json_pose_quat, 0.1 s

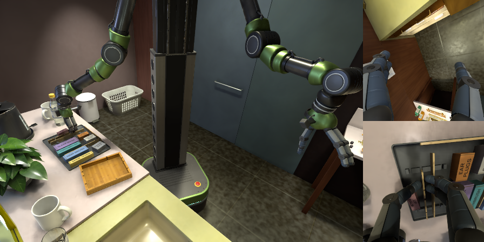R -56 -612 31, 13 7 -99, 86 49 15, 7, tips 0 -13 146, 12 11 146, -12 11 146. L 727 220 305, 48 0 -88, -88 0 -48, 126, tips 0 75 145, 12 -74 147, -12 -74 147. Base. Camera 1002 -383 711, -78 32 -54, 35 94 6
{"right": {"position": [-0.056, -0.612, 0.031], "rotation": [0.036, 0.503, 0.861, 0.064], "gripper": 0.007, "thumb": [0.000, -0.013, 0.146], "index": [0.012, 0.011, 0.146], "middle": [-0.012, 0.011, 0.146]}, "left": {"position": [0.727, 0.220, 0.305], "rotation": [0.175, -0.685, 0.685, -0.174], "gripper": 0.126, "thumb": [0.000, 0.075, 0.145], "index": [0.012, -0.074, 0.147], "middle": [-0.012, -0.074, 0.147]}, "base": [0.000, 0.000, 0.000]}

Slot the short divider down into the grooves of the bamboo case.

{"right": {"position": [-0.058, -0.612, 0.026], "rotation": [0.036, 0.503, 0.861, 0.062], "thumb": [0.000, -0.013, 0.145], "index": [0.012, 0.012, 0.147], "middle": [-0.012, 0.012, 0.147]}, "left": {"rotation": [0.175, -0.685, 0.685, -0.175]}}
